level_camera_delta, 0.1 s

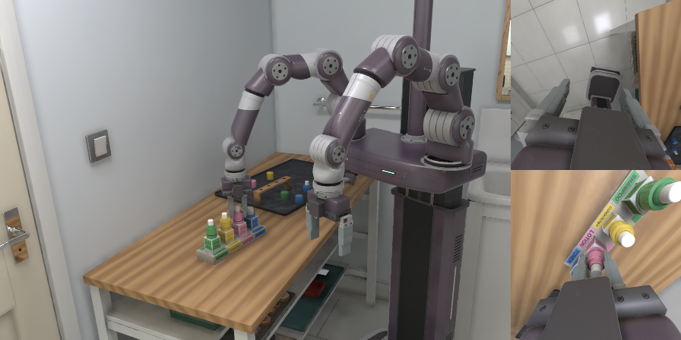R -89 637 1433, 0 100 0, -99 -1 -15, 31. L 146 530 1006, 0 100 0, -58 0 82, 94. Base. Camera 742, -2 32 95, 100 5 0

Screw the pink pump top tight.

R500501499499560500490 L500500500 B500500500
